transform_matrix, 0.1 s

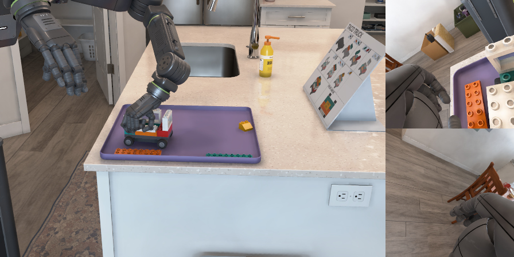R 576 -82 339, 0 0 -100, 100 0 0, 81, tips 13 -10 103, 18 89 104, 3 90 105, -11 90 102, -24 88 86. L 387 267 67, 1 0 -100, 47 89 0, 10, tips 14 -24 90, 14 -55 91, 5 -36 62, -8 -34 56, -18 -33 50. Base. Camera 1247 -535 588, -59 70 -40, 76 64 1
right matrix: 0.000 1.000 -0.002 0.576 1.000 0.000 -0.002 -0.082 -0.002 -0.002 -1.000 0.339; gripper: 0.081; thumb: 0.013 -0.010 0.103; index: 0.018 0.089 0.104; middle: 0.003 0.090 0.105; ring: -0.011 0.090 0.102; little: -0.024 0.088 0.086
left matrix: -0.885 0.466 0.006 0.387 0.465 0.885 -0.003 0.267 -0.007 0.001 -1.000 0.067; gripper: 0.010; thumb: 0.014 -0.024 0.090; index: 0.014 -0.055 0.091; middle: 0.005 -0.036 0.062; ring: -0.008 -0.034 0.056; little: -0.018 -0.033 0.050
base: 0.000 0.000 0.000

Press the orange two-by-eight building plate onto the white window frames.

right matrix: 0.000 1.000 -0.002 0.576 1.000 0.000 -0.001 -0.082 -0.001 -0.002 -1.000 0.339
left matrix: -0.685 0.728 0.004 0.382 0.728 0.685 -0.005 0.265 -0.007 -0.001 -1.000 0.054; thumb: 0.014 -0.023 0.091
